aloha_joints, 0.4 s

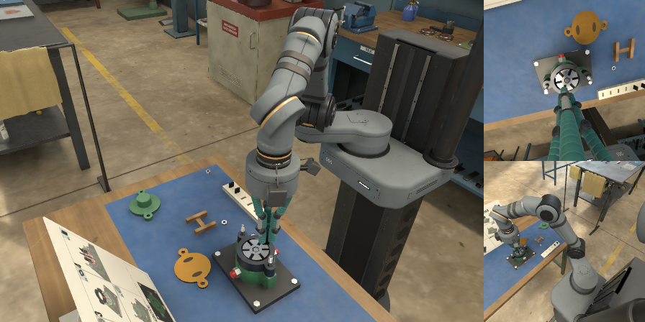R joints 31 -66 23 92 -21 76 -17, 502 136 982, 1 1 -100, 51 -86 0, 8. Torso joints 717. Base. Camera 863 566 1580, -46 -67 -59, -83 55 2
[0.541, -1.153, 0.405, 1.602, -0.369, 1.324, -0.296, 0.06, 0.717, 0.000, 0.000, 0.000]

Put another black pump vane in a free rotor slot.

[0.535, -1.146, 0.433, 1.598, -0.363, 1.312, -0.285, 0.00, 0.717, 0.000, 0.000, 0.000]
